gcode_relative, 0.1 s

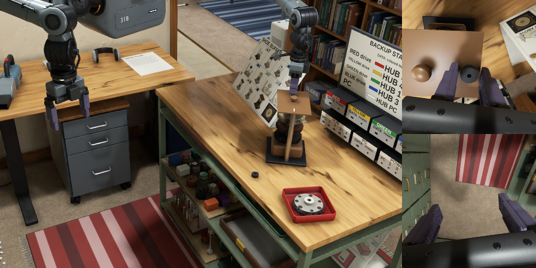R 300 -463 394, 0 0 -100, 0 100 0, 94. L 520 406 258, 0 0 -100, -44 90 0, 36. Base. Camera 1340 -1090 1099, -55 64 -54, 74 67 3

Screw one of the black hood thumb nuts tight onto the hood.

T2 G91 G1 X0.0 Y0.0 Z0.0 A0.0 B0.0 C3.5 S0.3
